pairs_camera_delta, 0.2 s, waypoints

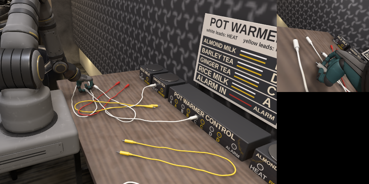R -250 -2 1061, -3 82 57, 80 -32 50, 2, tips 15 28 89, 16 48 91, 5 36 56. Base. Camera 1301, 5 -89 -45

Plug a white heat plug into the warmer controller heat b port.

position x=+0 y=-2 z=-1 rotation rx=-0.4 ry=-0.2 rz=+0.3 grip=-1 thumb thumb_x=+1 thumb_y=+9 thumb_z=-4 index index_x=+1 index_y=-9 index_z=-4 middle middle_x=+0 middle_y=+1 middle_z=-2 | base forward=-1 left=+0 turn_left=+0.0
